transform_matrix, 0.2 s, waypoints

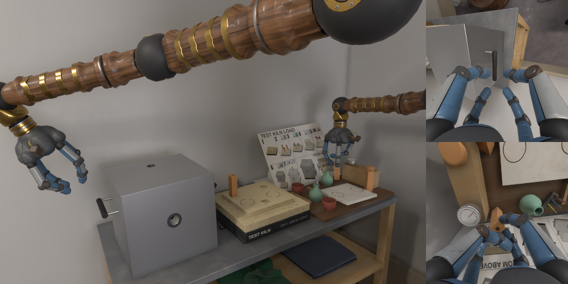R 732 -569 101, 0 0 -100, 80 61 0, 0, tips 0 28 139, 20 0 180, 0 28 179, -20 0 180. L 718 603 300, 0 -45 -89, -71 63 -32, 47, tips 0 34 179, 34 0 178, 0 -34 178, -34 0 178. Base. Camera -170 613 600, 85 -46 -26, -49 -87 -5
right matrix: -0.605 0.796 -0.004 0.732 0.796 0.605 0.005 -0.569 0.006 0.000 -1.000 0.101; gripper: 0.000; thumb: 0.000 0.028 0.139; index: 0.020 0.000 0.180; middle: 0.000 0.028 0.179; ring: -0.020 0.000 0.180
left matrix: -0.703 -0.711 0.001 0.718 -0.633 0.626 -0.455 0.603 0.323 -0.320 -0.891 0.300; gripper: 0.047; thumb: 0.000 0.034 0.179; index: 0.034 0.000 0.178; middle: 0.000 -0.034 0.178; ring: -0.034 0.000 0.178
base: 0.000 0.000 0.000

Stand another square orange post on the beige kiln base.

right matrix: -0.606 0.796 -0.004 0.732 0.796 0.606 0.005 -0.569 0.006 0.000 -1.000 0.105; thumb: 0.000 0.028 0.138; index: 0.010 0.000 0.176; ring: -0.010 0.000 0.174
left matrix: -0.703 -0.711 0.000 0.718 -0.634 0.626 -0.455 0.602 0.323 -0.320 -0.891 0.300; gripper: 0.048
